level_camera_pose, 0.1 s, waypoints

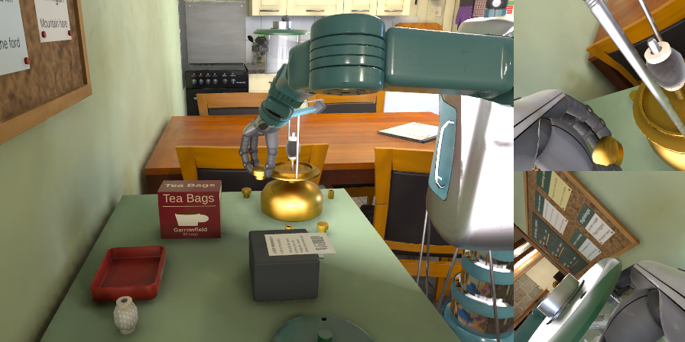R 66 53 1229, 48 0 -88, -88 0 -48, 89, tips 15 -6 125, 23 99 126, 5 98 126. L 7 306 914, 0 100 0, 66 0 -75, 31, tips 15 -22 124, 24 -68 126, 6 -68 125. Base. Camera 441, 0 32 95, 100 0 0
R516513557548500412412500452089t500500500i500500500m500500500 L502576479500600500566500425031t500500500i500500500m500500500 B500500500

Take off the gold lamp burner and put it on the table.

R516513557548501413413500452075t503532502i500487503m500481500 L502594468500600500541500409016t501488498i499506499m500507498
